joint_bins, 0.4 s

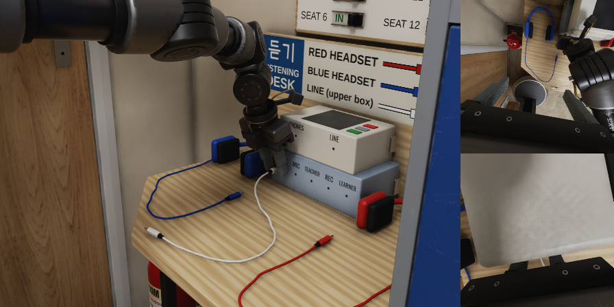R joints 86 -3 -115 39 -56 3 133, 732 -84 767, 33 4 -94, 9 -100 0, 32. L joints 128 -9 -125 61 -74 52 155, 583 28 1084, 0 0 -100, 0 -100 0, 110. Torso joints 653. Camera 122 -839 1166, 51 78 -36, 84 -55 0

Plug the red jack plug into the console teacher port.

139 152 142 179 118 108 143 73 128 128 128 128 128 127 128 255 128
